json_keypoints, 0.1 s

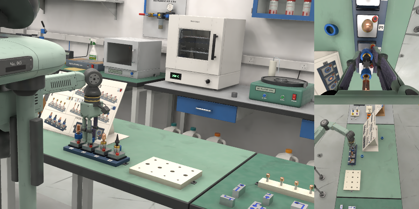R 713 6 72, 0 0 -100, -98 22 0, 30. Base. Camera -709 -738 584, 93 31 -22, 33 -94 7
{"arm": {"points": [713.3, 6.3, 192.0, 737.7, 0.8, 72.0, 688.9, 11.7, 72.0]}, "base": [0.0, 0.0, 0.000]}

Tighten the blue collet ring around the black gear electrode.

{"arm": {"points": [713.3, 6.3, 192.0, 729.6, -6.3, 72.0, 697.0, 18.8, 72.0]}, "base": [0.0, -0.1, 0.000]}
